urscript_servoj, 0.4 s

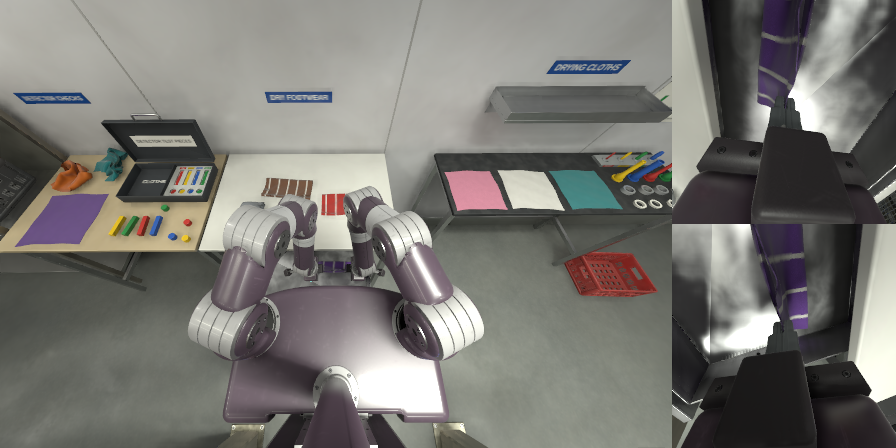R joints -23 77 29 97 1 -38 -67, 323 -76 826, 25 10 -96, 97 -1 25, 3. L joints -21 62 59 75 -1 -30 -69, 322 88 825, 24 -10 -97, -97 -1 -24, 3. Torso joints 923. Base. Head 0 60. Camera 9 0 1782, 50 0 -87, 0 -100 0
servoj([-0.4093, 1.3409, 0.5112, 1.6851, 0.0088, -0.6662, -1.1686]) # right
rq_move(247) # right
servoj([-0.3637, 1.0746, 1.0211, 1.3090, -0.0097, -0.5214, -1.2042]) # left
rq_move(247) # left
set_torso([0.923])
set_base([0.000, 0.000, 0.0000])
set_head([-0.0008, 1.0483])

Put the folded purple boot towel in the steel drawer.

servoj([-0.4453, 1.3871, 0.5412, 1.6657, 0.0261, -0.7312, -1.1209]) # right
rq_move(255) # right
servoj([-0.3972, 1.1002, 1.0949, 1.2514, 0.0063, -0.5760, -1.1617]) # left
rq_move(250) # left
